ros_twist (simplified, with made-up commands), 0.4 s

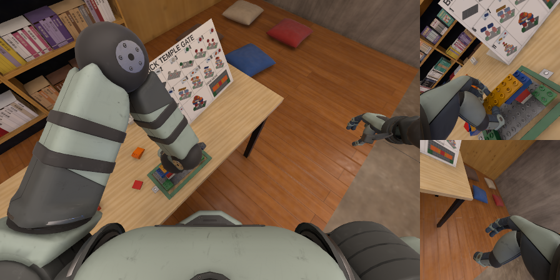R 389 -443 938, -1 1 -100, 98 -18 -1, 44, tips 13 11 104, 20 67 105, 5 68 105, -8 34 55. L 366 123 807, 0 -13 -99, -71 -70 9, 17, tips 14 -19 91, 14 -58 92, 5 -38 53, -9 -36 47. Base. Head 0 62. Camera 115 -2 1422, 47 0 -88, 0 -100 0

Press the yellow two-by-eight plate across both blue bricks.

right_twist: {linear: {x: 0.000, y: 0.000, z: 0.000}, angular: {x: 0.00, y: 0.00, z: 0.00}}
right_gripper: {position: 0.044}
right_thumb: {thumb_x: 0.000, thumb_y: 0.000, thumb_z: 0.000}
right_index: {index_x: 0.000, index_y: 0.000, index_z: 0.000}
right_middle: {middle_x: 0.000, middle_y: 0.000, middle_z: 0.000}
right_ring: {ring_x: 0.000, ring_y: 0.000, ring_z: 0.000}
left_twist: {linear: {x: -0.002, y: 0.009, z: -0.001}, angular: {x: 0.00, y: 0.00, z: 0.00}}
left_gripper: {position: 0.002}
left_thumb: {thumb_x: 0.000, thumb_y: 0.000, thumb_z: 0.000}
left_index: {index_x: 0.000, index_y: 0.000, index_z: 0.000}
left_middle: {middle_x: 0.000, middle_y: 0.000, middle_z: 0.000}
left_ring: {ring_x: 0.000, ring_y: 0.000, ring_z: 0.000}
cmd_vel: {linear: {x: 0.000, y: 0.000}, angular: {z: 0.000}}
head: {pan: 0.00, tilt: 0.00}
